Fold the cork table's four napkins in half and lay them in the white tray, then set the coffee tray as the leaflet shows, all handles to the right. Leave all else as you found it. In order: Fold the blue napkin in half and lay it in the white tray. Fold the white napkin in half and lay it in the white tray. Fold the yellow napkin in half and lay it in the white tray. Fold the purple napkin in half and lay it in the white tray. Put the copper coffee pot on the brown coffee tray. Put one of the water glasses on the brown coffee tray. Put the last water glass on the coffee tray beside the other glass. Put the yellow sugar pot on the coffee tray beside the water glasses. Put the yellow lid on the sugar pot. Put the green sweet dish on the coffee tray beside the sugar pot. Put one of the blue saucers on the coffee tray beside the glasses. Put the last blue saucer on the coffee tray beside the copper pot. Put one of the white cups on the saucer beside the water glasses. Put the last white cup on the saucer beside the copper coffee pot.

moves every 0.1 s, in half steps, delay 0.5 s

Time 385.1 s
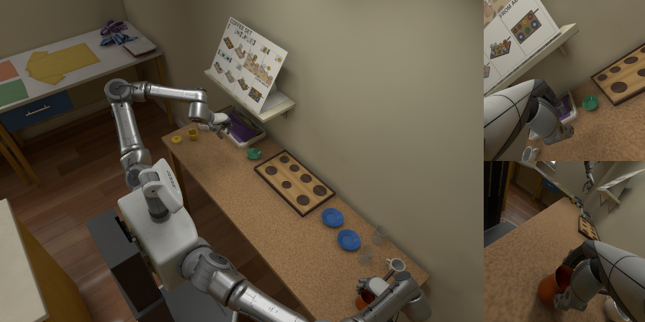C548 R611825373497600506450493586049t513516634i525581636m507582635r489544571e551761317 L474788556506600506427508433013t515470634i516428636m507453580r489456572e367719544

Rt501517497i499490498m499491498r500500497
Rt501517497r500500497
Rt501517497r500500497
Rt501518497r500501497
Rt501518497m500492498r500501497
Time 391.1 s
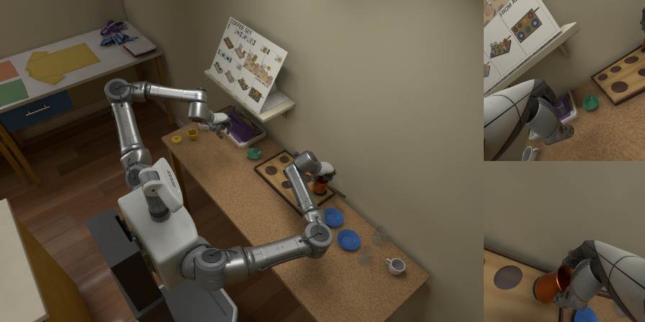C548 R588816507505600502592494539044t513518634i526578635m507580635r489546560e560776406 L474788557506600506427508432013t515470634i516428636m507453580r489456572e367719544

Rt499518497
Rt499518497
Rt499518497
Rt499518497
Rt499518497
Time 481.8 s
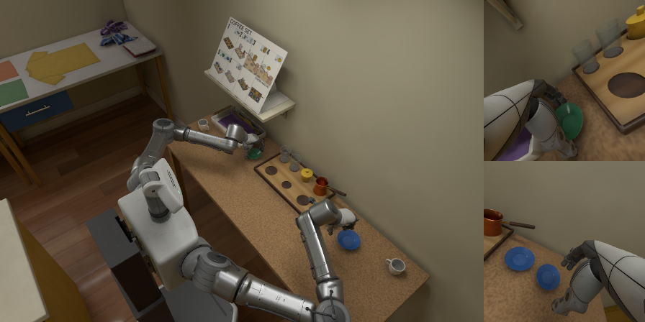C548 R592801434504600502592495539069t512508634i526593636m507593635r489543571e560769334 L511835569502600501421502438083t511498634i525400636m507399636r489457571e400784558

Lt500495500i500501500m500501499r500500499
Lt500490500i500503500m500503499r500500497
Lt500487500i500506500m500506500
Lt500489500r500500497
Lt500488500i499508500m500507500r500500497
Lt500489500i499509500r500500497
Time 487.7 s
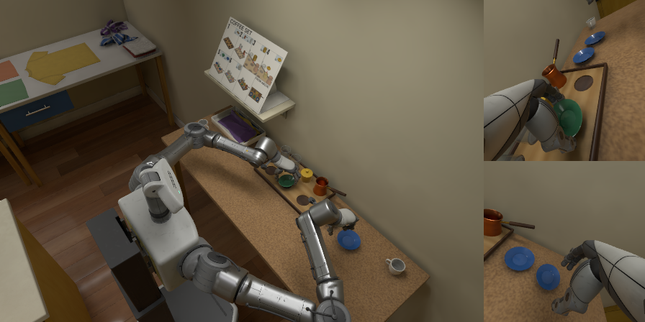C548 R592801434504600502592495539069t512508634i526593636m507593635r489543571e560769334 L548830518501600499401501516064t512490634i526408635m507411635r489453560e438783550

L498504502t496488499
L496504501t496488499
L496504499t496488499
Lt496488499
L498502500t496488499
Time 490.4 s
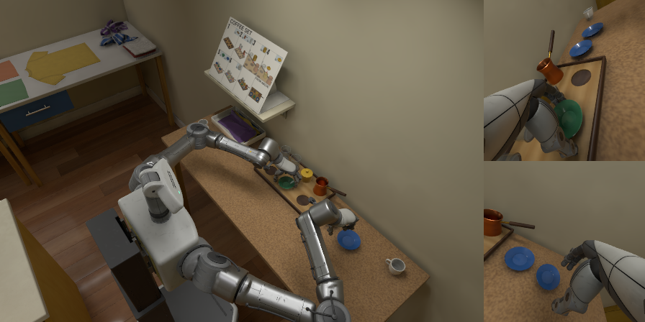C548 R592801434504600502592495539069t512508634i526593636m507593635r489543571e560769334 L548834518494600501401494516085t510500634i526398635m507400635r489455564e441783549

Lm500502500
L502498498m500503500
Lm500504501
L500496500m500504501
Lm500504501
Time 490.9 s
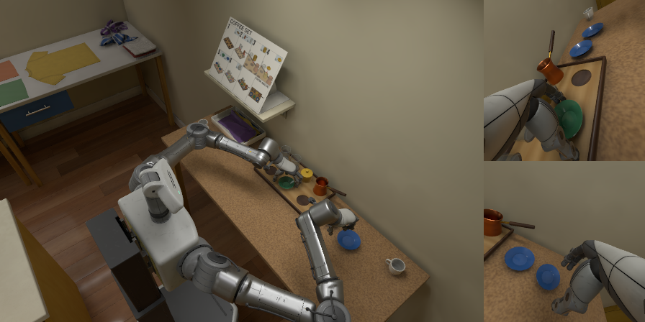C548 R592801434504600502592495539069t512508634i526593636m507593635r489543571e560769334 L548834518495600501401495516097t510504634i526394635m507387635r489456571e441783549

hold
hold
R497500505500502500500t500497500i500503500m500503500 L496482499
R498502509500504500500t499494500i500507500m500507500 L496464499
R498504511500504500500t499491500i500509500m499509500 L487450505500498500500
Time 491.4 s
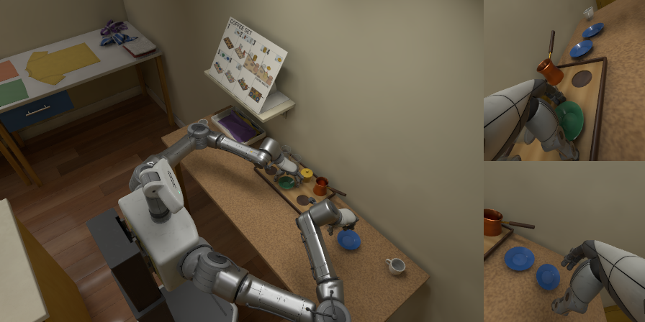C548 R592801434504600502592495539069t512508634i526593636m507593635r489543571e560769334 L549833518494600501401494516096t510504634i526394635m506391635r489456571e442783548

R499508515500506500500t498490500i500510500m499510500 L476446511500494498500
R497510517500508500500t498490500m500510500 L466456515499484496500
R498510519500510498500t499491499i499505500m500510500 L458476516499474496500
R500510518500510498500i500504500m500506500 L451486520501470494500
R500510518500508500500i500505499 L445488523501470494500e449500518
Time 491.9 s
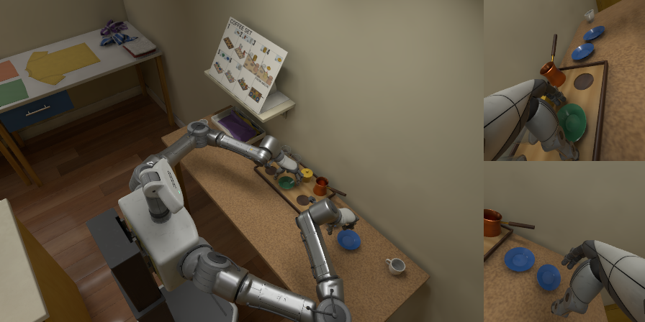C548 R592802435504600502593496537078t511504634i526598636m507598635r489543571e560769336 L549829518494600501401494516094t510504634i526394635m506394636r489456571e442781548

R498510519500508500500 L441490524501470494500
R499510516500508500500 L438490528501470494500
R500510518500510500500 L434492535499470496500
R500510518500510500500 L431492542499472496500
R500510518500508500500 L430492550502474498500
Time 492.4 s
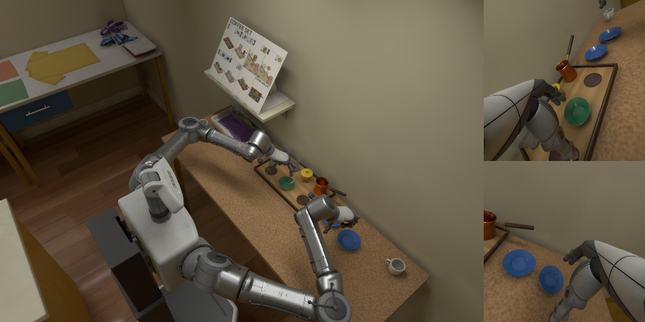C548 R593805439504600502595495529104t509490633i526610636m507612636r489543571e562773342 L539820523499600501400499496094t510504634i526394635m506394636r489456571e433778553

R499510516500508498500 L430494557502476500500
R499510516500508498500 L431494556500478500500
R501512516500510500500 L431496556500480500500e434478505
R501512518500510500500e504506532 L432494558502480500500
R499510516500508500500 L434494558502480500500
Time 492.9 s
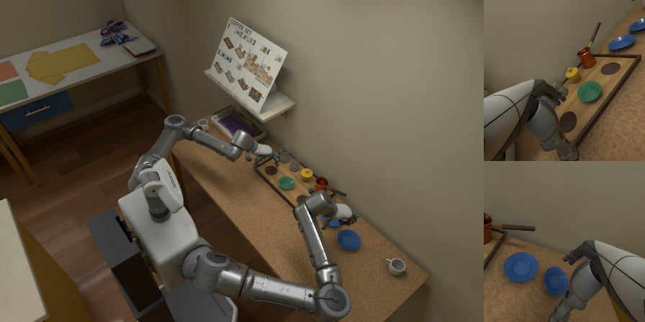C548 R593808445504600501598496521104t509490633i525610636m507612636r489543571e564776349 L522818533504600501405505468094t510504634i526394635m506394636r489456571e415779558

R499508516500508500500 L434494558502478500500
R501512514500510500500 L431496556502478500500
R501510516500510500500 L431494556500480500500
R501508514500508500500 L433494556500480500500
R501508514500508500500 L434494558502480500500
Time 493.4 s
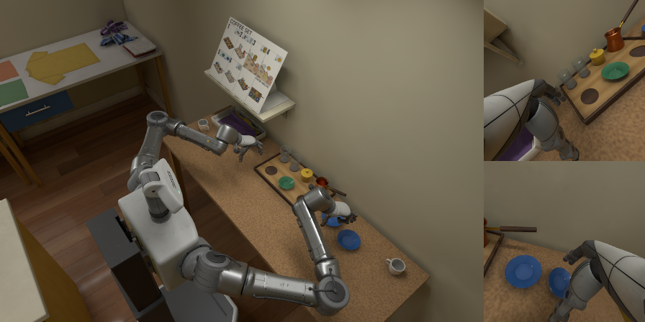C548 R594812450504600501599496513104t509490633i525610636m507612636r489543571e565779357 L504817549505600503414506450094t510504634i526394635m506394636r489456571e395774560

R502510512500508500500 L432496558502478500500
R501510514500508500500 L433494556502478500500
R501512516500508500500 L433494556502480500500
R501512518500506500500 L436496557502480500500e462466483
R503514518500506500500 L439496561502478500500
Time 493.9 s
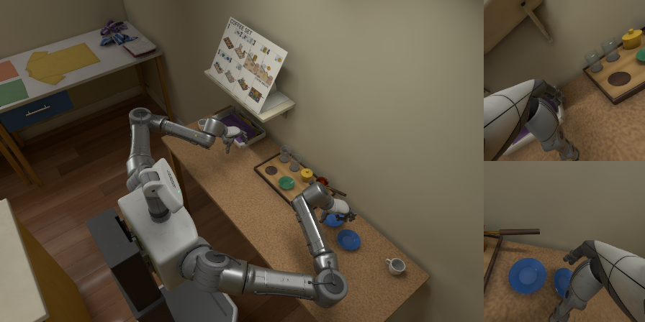C548 R594815454503600500600497505104t509490633i525610636m507612636r489543571e565781364 L486816565506600505425507434094t510504634i526394635m506394636r489456571e376768557

R503514518502506500500 L441498564500480500500
R503516518502506500500 L446504566500482500500
R503514518500506500500 L448504569500482500500
R501514518500506500500 L449502571500482500500
R503512516500506500500 L448504569500484502500
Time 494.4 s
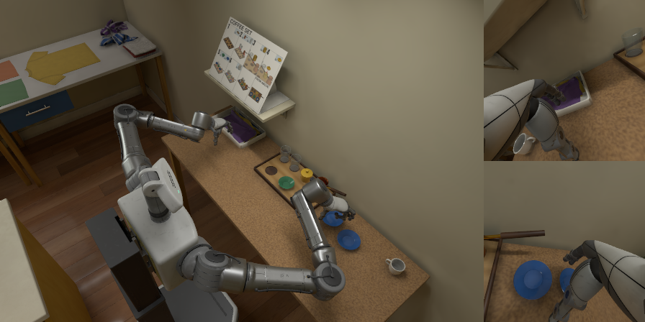C548 R595818459503600500600497498104t509490633i525610636m507612636r489543571e565783370 L468815582505600507440509421094t510504634i526394635m506394636r489456571e362758553

R503514516500506500500 L448504569500482502500
R505514517500506500500 L450502569500482500500
R503514518502506500500 L452504568500482500500
R503510514502506500500 L457504561502484502500
R502510512500506500500 L463502550502488502500
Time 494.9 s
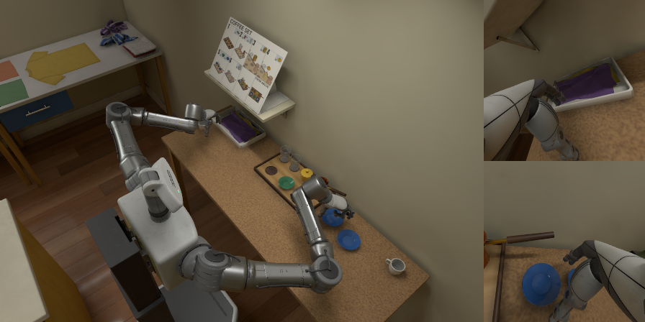C548 R596823465502600500600498492104t509490633i525610636m507612636r489543571e564786377 L454816601504600506454507411094t510504634i526394635m506394636r489456571e355753549

R503506507 L472500536502490500500
R501504504500502500500 L480500524502492500500
R500502500 L490498510
hold
L500496498
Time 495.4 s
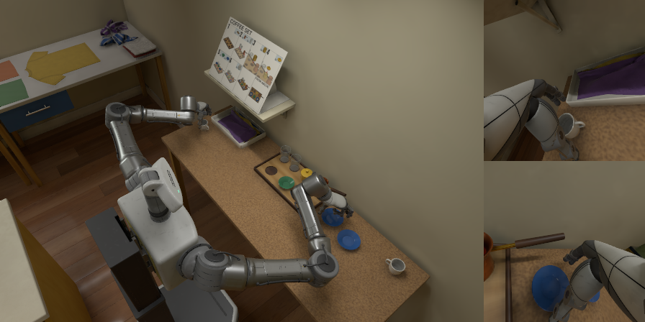C548 R597826470502600500599498486104t509490633i525610636m507612636r489543571e563788384 L441818620502600506468507405094t510504634i526394635m506394636r489456571e354753549

hold
R500498498
hold
L501496494
L503496493
hold
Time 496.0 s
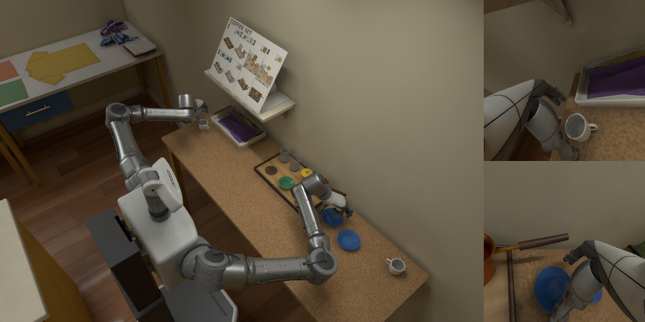C548 R598828471502600499599498484104t509490633i525610636m507612636r489543571e563789386 L438819625502600507473507404094t510504634i526394635m506394636r489456571e355754549

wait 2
R499500496
R499504496
R499508496
R499508496
R499508496502500500500
R499510496
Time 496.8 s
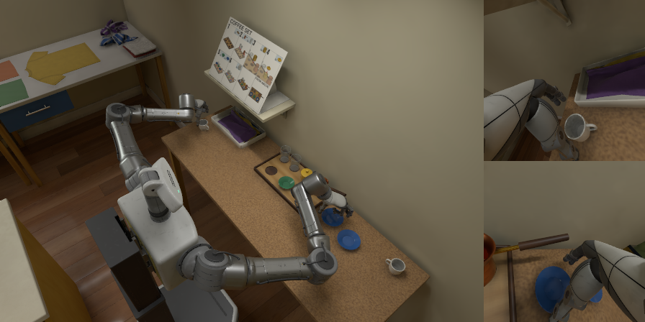C548 R598828471502600499599498484104t509490633i525610636m507612636r489543571e563789386 L438819625502600507473507404094t510504634i526394635m506394636r489456571e355754549

R501510496
R502510498
R500510498
R499510496
R499510496
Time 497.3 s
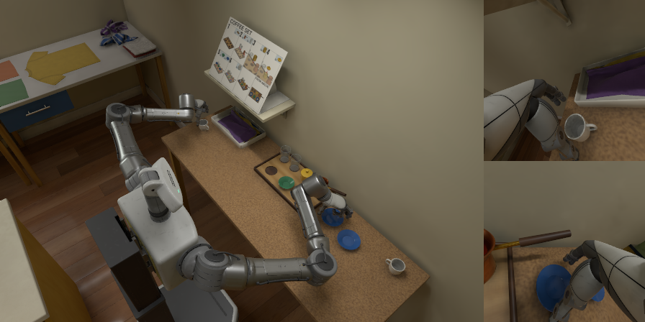C548 R598830471502600500599498484104t509490633i525610636m507612636r489543571e562790386 L438819625502600507473507404094t510504634i526394635m506394636r489456571e355754549

R499510496
R500510498
R500508498
R500506498
hold
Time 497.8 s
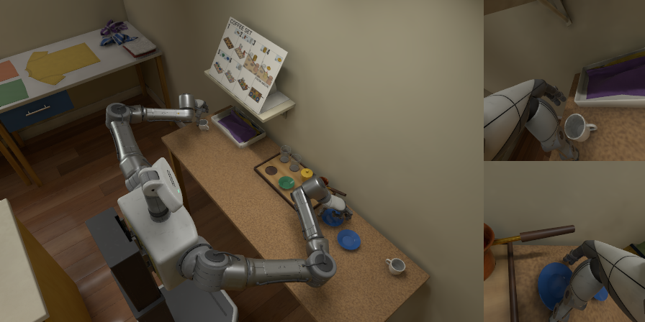C548 R598833470502600500599498484104t509490633i525610636m507612636r489543571e562792385 L438819625502600507473507404094t510504634i526394635m506394636r489456571e355754549

hold
hold
hold
hold
R499498496
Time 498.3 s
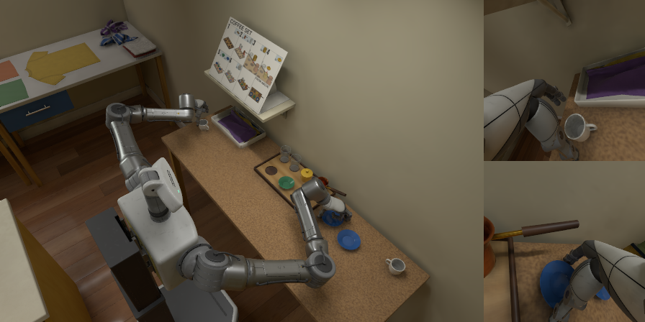C548 R598836470502600500599498484104t509490633i525610636m507612636r489543571e561793385 L438819625502600507473507404094t510504634i526394635m506394636r489456571e355754549

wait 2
Rt500503501i500501500m500499500
Rt501507501i500498500m500495500
Rt501506501
Rt500501500i500496500m500495500
Rt500497500i500496500m500495500
Ri500496500
Ri500496500m500495500
Ri500496500m501500500
Rt500503501i500501500m500499500
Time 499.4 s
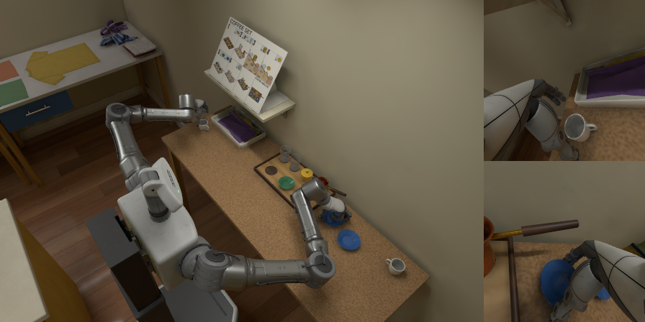C548 R598836470502600500599498484097t510495634i525608636m507608635r489543571e561793385 L438819625502600507473507404094t510504634i526394635m506394636r489456571e355754549

Rt500509502i500499500m500498500r500500498
Rt500512503i500497501m500495500r500500497
Rt500510502i500495501r500500497
Rt500509502r500500497
Rt499509502m500495500r500500497
Rt499509502r500500497
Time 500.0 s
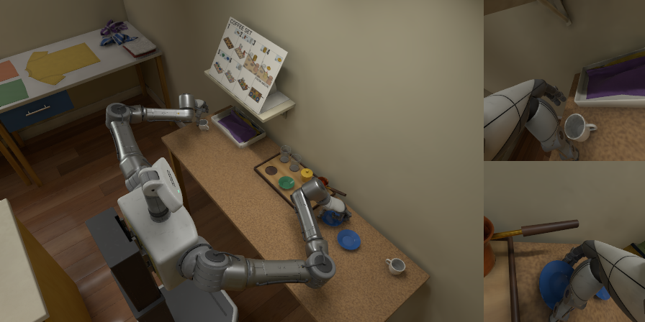C548 R598836470502600500599498484096t509491633i526603636m507604635r489543571e562793385 L438819625502600507473507404094t510504634i526394635m506394636r489456571e355754549

Rt499509502r500501497
R500486498t499509502r500501497e505486503
R500472498t499509502r500501497e505482505 Le507500503
R487458498500498500500t499509501r500501498e505482505
R473454499500494500500t499506501r500501498
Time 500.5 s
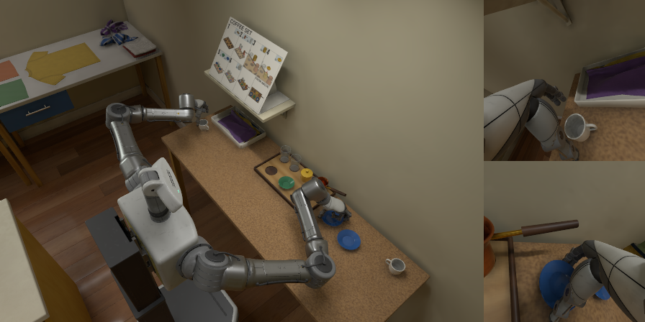C548 R598836470502600500599498484094t509494634i526603636m507603635r489544566e562793385 L438819625502600507473507404094t510504634i526394635m506394636r489456571e355754549

R454462503500488500500t499503500i500498500m500498500r500501499
R436474506500482500500t499503500m500498500r500501499
R452488505498486502500t499502500
R482496501498494502500t499502499i500499500m500498500
Rt499501499i500499500
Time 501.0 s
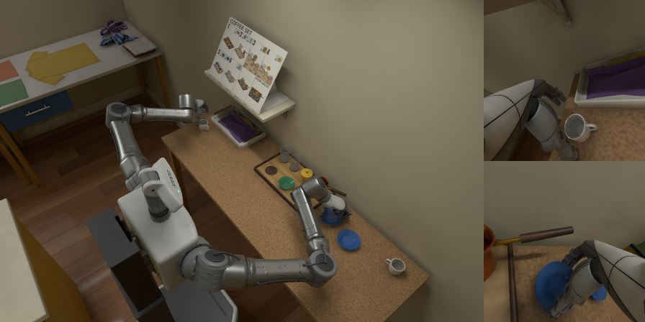C548 R597831470502600500599498485082t510502636i526600636m507599635r489545561e563790385 L438819625502600507473507404094t510504634i526394635m506394636r489456571e355754549

Rt499501499i500498500m500498500
Rt499502500i500497500m500497500
Rt499503500
Rt499503499i500497499m500497499
Rt499502499
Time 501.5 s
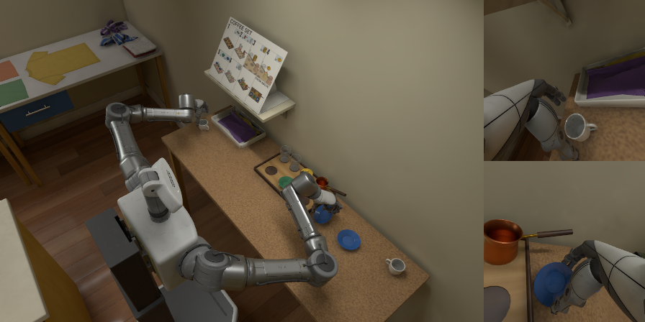C548 R586825472502600500600498495076t511506636i526598636m507597635r489546560e563789384 L438819625502600507473507404094t510504634i526394635m506394636r489456571e355754549

Rt499503499i500497499m500496499
Rt500505499i500495500m500494500
Rt500506499i500494500m500494500
Rt500507499i500493500m500493500
Rt500507500i500493500m500492500
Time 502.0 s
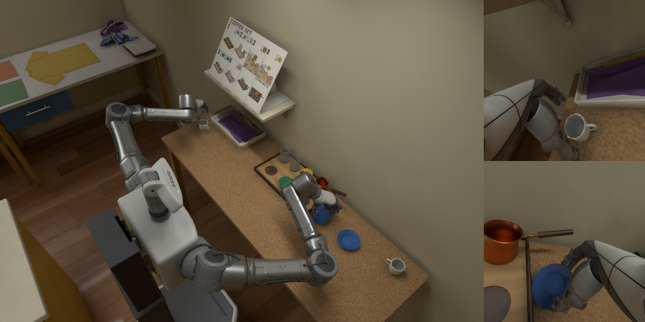C548 R586825472502600500600498496069t512509635i525594636m507594635r489546560e563789385 L438818625502600507473507404094t510504634i526394635m506394636r489456571e355754549

Rt500507499i500493499m500492499
Rt500507499i500493499m500493499
Rt500506499i500493500m500494500
Rt500505499i500494500m500495500
Rt500505500i500494500m500495500
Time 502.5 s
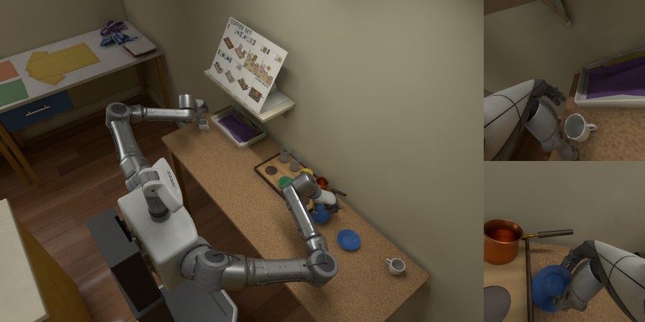C548 R586825472501600500600498496054t513516634i525586635m507586635r489546560e563789385 L438819625502600507473507404094t510504634i526394635m506394636r489456571e355754549

Rt500505500i500495500m500496500
Rt500504500i499495500m500496500
Rt500504499i499494499m500496500
Rt500504499i500494499m500496500
Rt500504499m500496499
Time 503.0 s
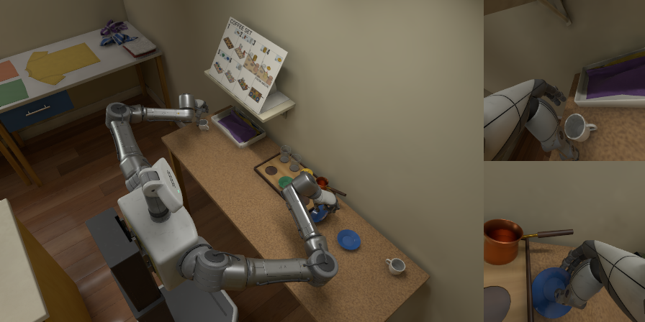C548 R586825472501600500600498496033t515526633i526576635m507575634r489546560e563789385 L438819625502600507473507404094t510504634i526394635m506394636r489456571e355754549

Rt499503500i500497500m500497500
Rt499503500i500497500m500498500
Rt499503500i500497499m500498500
Rt499503500i500496500m500497500
Rt499503500i499496500m500497500
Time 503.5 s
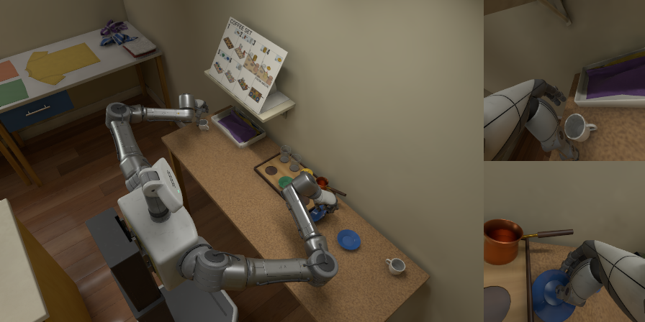C548 R586825472502600500600498496020t516533632i525569635m507568634r489546560e563789385 L438819625502600507473507404094t510504634i526394635m506394636r489456571e355754549

Rt499502500m500497500
Rt500503500i500496499m500497500
Rt500503499i500496499m500497499
Rt500503499i500496499
Rt499503500m500498500
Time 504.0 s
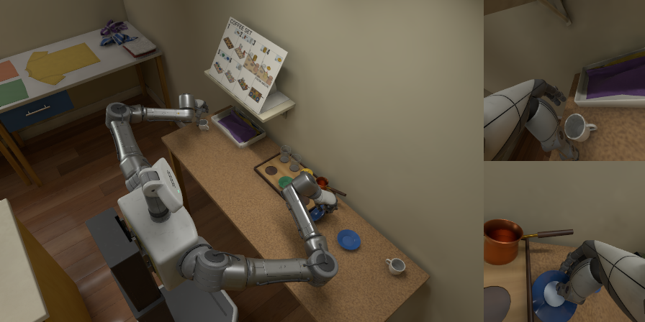C548 R586825472502600500600498496011t517537632i525565634m507564634r489546560e563789385 L438819625502600507473507404094t510504634i526394635m506394636r489456571e355754549

Rt499499501i500499500m500500501
Rt499497501m500501501r500500501
Rt499498501i500498500m500500501r500499503
hold
Rt500501500r500499503
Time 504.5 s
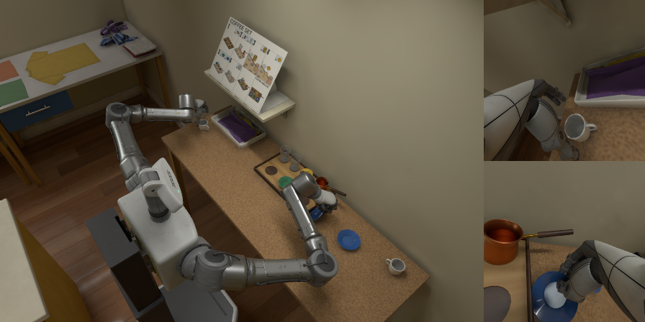C548 R586825472502600500600498496003t517541632i525561634m507559633r489546560e563789385 L438819625502600507473507404094t510504634i526394635m506394636r489456571e355754549

Rt499500500m500501500
R499498494t498493500i500507501m500509501r500499503
R497498493t497483501i502518501m500518501r500499505
R498498492t497479500i500520500m500522500r500499506
R500498492i500514499m500517500r500499505
R500500490i499510500
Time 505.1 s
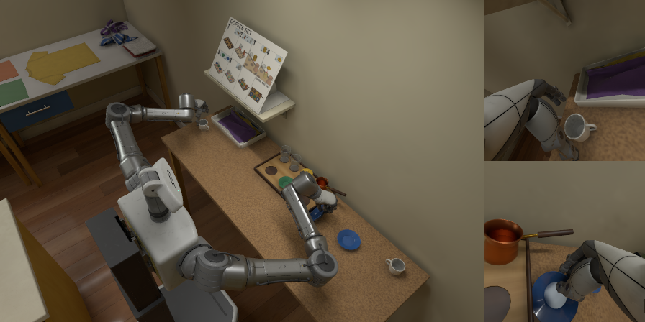C548 R586825472502600500600498496005t517539634i525560635m507559635r489545564e563789385 L438819625502600507473507404094t510504634i526394635m506394636r489456571e355754549

R498500490i500505500r500500501
R498500490
R498500490
R500502490
R500504492
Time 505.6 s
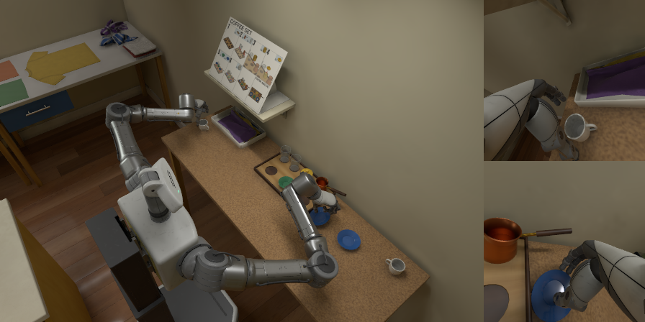C548 R586825471502600500600498496049t513517634i526582635m507584635r489543571e563789384 L438819625502600507473507404094t510504634i526394635m506394636r489456571e355754549

R498506492
R498506492
R498504492
R497504493
R497504493
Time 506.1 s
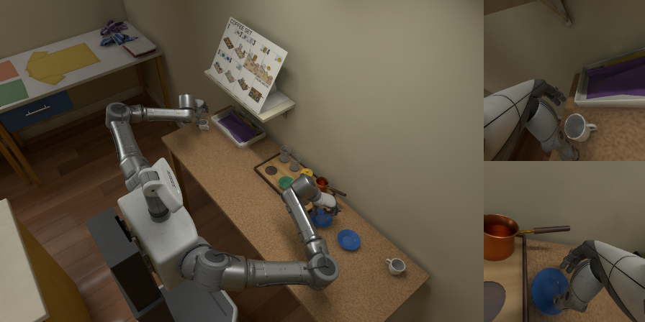C548 R586826469502600500600498496053t513516634i526586635m507585635r489543572e563790382 L438819625502600507473507404094t510504634i526394635m506394636r489456571e355754549

R497504493
hold
hold
hold
Rt499497500i500504500m500504500
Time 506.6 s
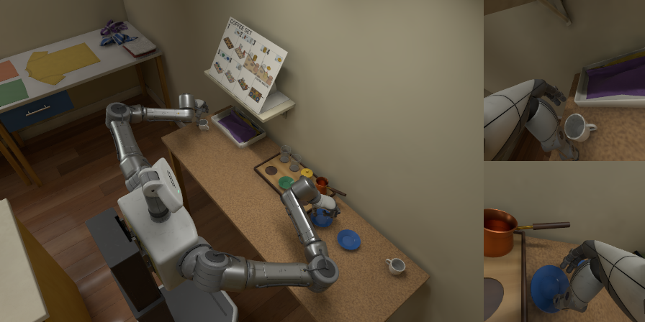C548 R586827468502600500600498496053t513516634i526586635m507585635r489543572e563791380 L438819625502600507473507404094t510504634i526394635m506394636r489456571e355754549

R498500498500498500500t499493500i500507500m500508500
R498502498500496500500t498490500i500510500m500510500
R500502500500494500500t498489500i500510500m500510500
R500502500502492500500t498489500i500510500m500510500
R500502500502492500500t498490500i500510500m500511500
R498502498500492500500t498490500i499509500m500511500
R500502498500492498500t499491499i499506500m500509500
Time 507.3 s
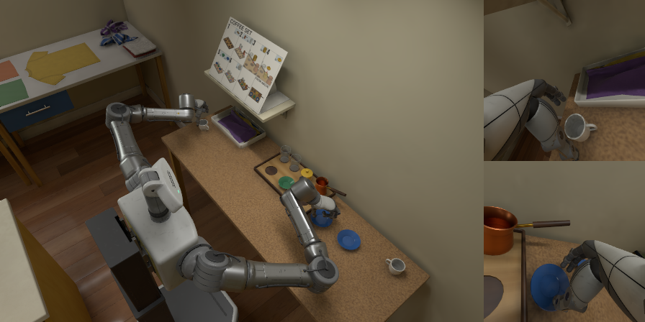C548 R585828467502600500600498496061t512513634i526590635m507589635r489543572e563791380 L438819625502600507473507404094t510504634i526394635m506394636r489456571e355754549

R500502500500492498500
R498502500502492500500i500503500
R498502500502492500500m500501500
R498504500500492500500i500502500
R498504500500494500500
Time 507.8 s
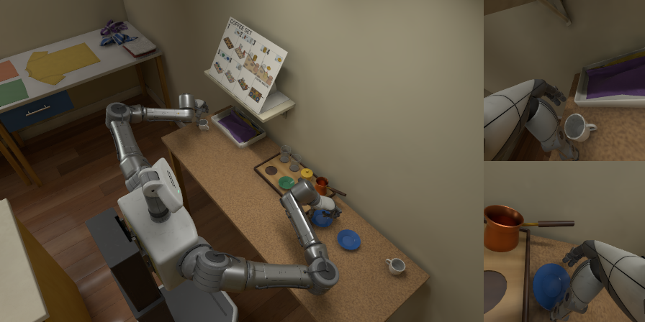C548 R585829468502600500600498503096t509495634i526607635m507607636r489543572e563791378 L438818625502600507473507404094t510504634i526394635m506394636r489456571e355754549

R498502500500494500500
R498502500502492500500
R500502500502494500500
R500500498500496500500
R500500498500496500500
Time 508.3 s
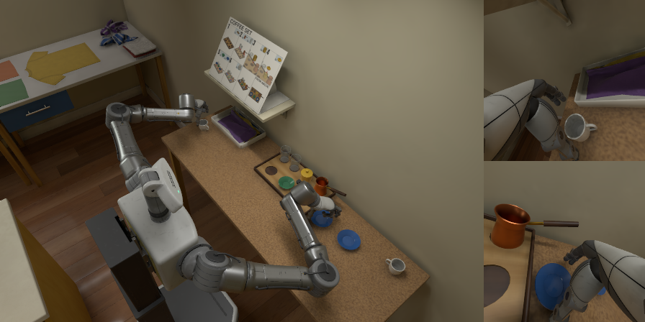C548 R585830469503600500599497511104t509490633i525612635m507612636r489543572e563792377 L438818625502600507473507404094t510504634i526394635m506394636r489456571e355754549

R500502498
R500506498
R500510498
R500512498
R499510496
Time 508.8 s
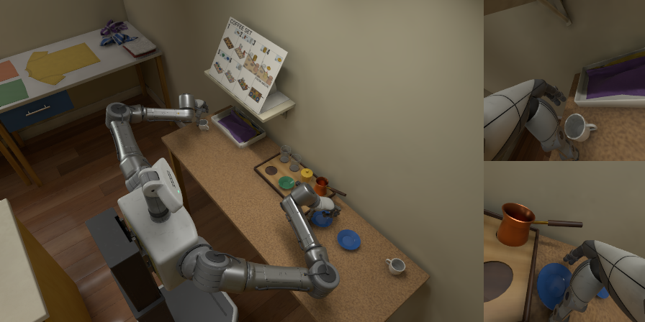C548 R585831469503600500599497516104t509490633i525610636m507612636r489543572e563792376 L438818625502600507473507404094t510504634i526394635m506394636r489456571e355754549

R499510496
R500510498e500500502
R500510498
R500508498
R499508496
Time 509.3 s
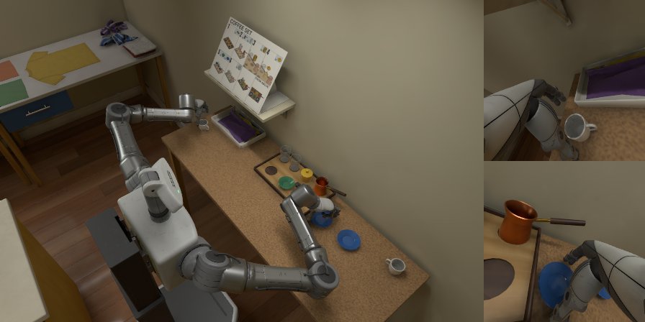C548 R585833470503600500598497517104t509490633i525610636m507612636r489543572e563793375 L438819625502600507473507404094t510504634i526394635m506394636r489456571e355754549

R499504496
hold
R500500498
Ri501503499
hold
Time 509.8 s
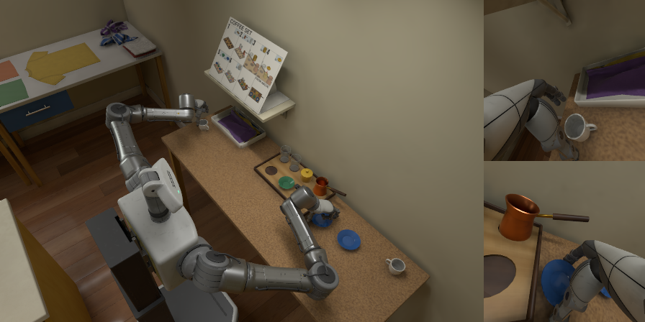C548 R585836470503600500599497517104t509490633i525610636m507612636r489543572e563794375 L438819625502600507473507404094t510504634i526394635m506394636r489456571e355754549

Rt501505501i500501500m500499500
Rt501508501i500496500m500495500
hold
Rt501505500i500495500m500496500
Rt500499500i500500501m500496500
Ri500501500m500496500
Rm500496500
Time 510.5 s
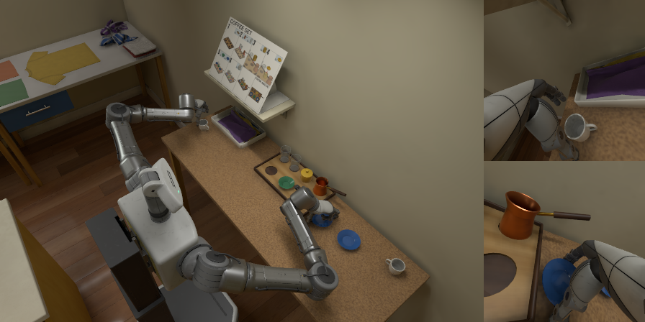C548 R585837469503600500599497517104t509491633i526612635m507612636r489543572e562794375 L438819625502600507473507404094t510504634i526394635m506394636r489456571e355754549

Ri500502499m500496500
Rm500495500
Rt500505501i500503499m500499500
Rt500513502i500499500m500497500r500500498
Rt501521502i500495501m500493499r500500497
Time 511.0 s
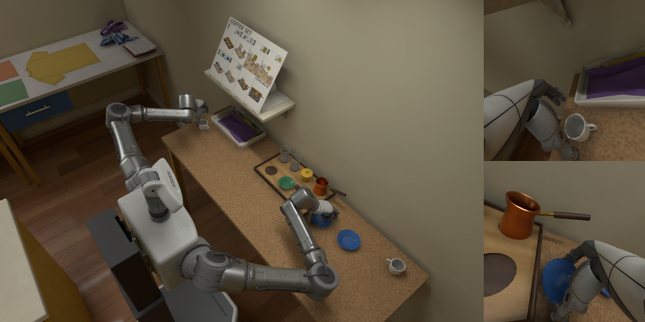C548 R585837469503600500599497517096t510495634i526610636m507605636r489543572e562794375 L438819625502600507473507404094t510504634i526394635m506394636r489456571e355754549

Rt500523502i499493502m500490500r500500497
Rt500522502i499492502r500500497
Rt500521502m500490500r500500497
Rt500521501r500500497
Rt500521501r500500497
Rt500521501r500501497
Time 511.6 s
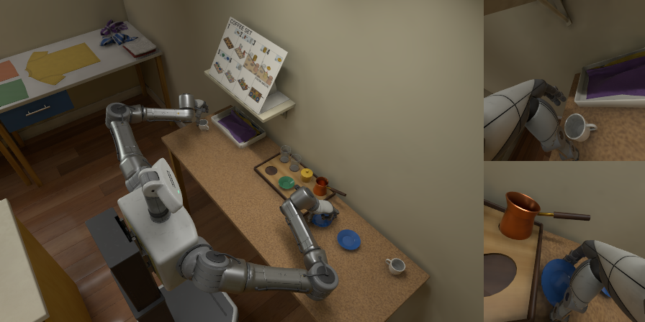C548 R585837469503600501598497517092t510496634i526607636m507602635r489543569e562794375 L438818625502600507473507404094t510504634i526394635m506394636r489456571e355754549

Rt500520501r500501497
Rt499520501
R500496498t499520501r500501498
R500494498t499520502
R500492498t499520502r500501499
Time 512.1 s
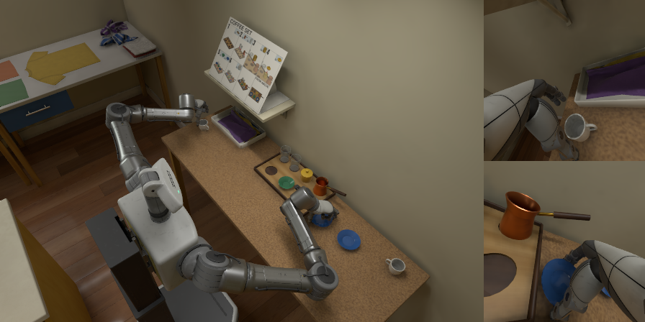C548 R585837469503600501599497517091t510498634i526607636m507602636r489544564e562794375 L438819625502600507473507404094t510504634i526394635m506394636r489456571e355754549

R499490496t499520501r500501499
Rt499520501
Rt499520501i499491502
R500498498t499519501
Rt498519501
